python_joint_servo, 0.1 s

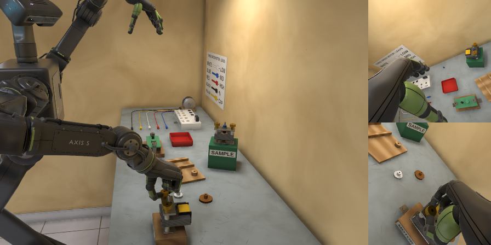R joints 49 102 -65 119 87 -33 5, 387 -413 95, 5 3 -100, 96 29 6, 5, tips 14 32 106, 18 60 108, 6 45 62, -10 43 56, -22 42 51. L joints 143 19 -89 80 102 -103 68, 423 55 515, 0 0 -100, -99 -14 0, 96, tips 15 12 123, 21 -106 124, 4 -106 125, -13 -107 122, -28 -104 102. Torso joints 426. Base. Camera 234 -1060 530, 28 91 -32, 96 -29 2
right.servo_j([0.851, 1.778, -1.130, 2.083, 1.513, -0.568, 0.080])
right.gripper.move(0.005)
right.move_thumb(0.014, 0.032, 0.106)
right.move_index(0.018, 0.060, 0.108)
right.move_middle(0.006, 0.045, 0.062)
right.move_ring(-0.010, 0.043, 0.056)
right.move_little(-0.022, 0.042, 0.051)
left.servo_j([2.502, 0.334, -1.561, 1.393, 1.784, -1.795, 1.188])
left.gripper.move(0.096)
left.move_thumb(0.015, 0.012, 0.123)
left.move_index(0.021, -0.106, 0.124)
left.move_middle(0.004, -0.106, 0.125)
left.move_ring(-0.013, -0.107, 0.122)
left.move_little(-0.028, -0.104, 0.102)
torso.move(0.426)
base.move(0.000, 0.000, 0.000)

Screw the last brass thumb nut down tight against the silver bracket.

right.servo_j([0.843, 1.779, -1.121, 2.159, 1.201, -0.630, 0.530])
right.gripper.move(0.000)
right.move_thumb(0.022, 0.050, 0.095)
right.move_index(0.022, 0.042, 0.097)
right.move_middle(0.006, 0.045, 0.063)
right.move_ring(-0.010, 0.042, 0.056)
right.move_little(-0.021, 0.042, 0.051)
left.servo_j([2.502, 0.336, -1.561, 1.395, 1.784, -1.795, 1.188])
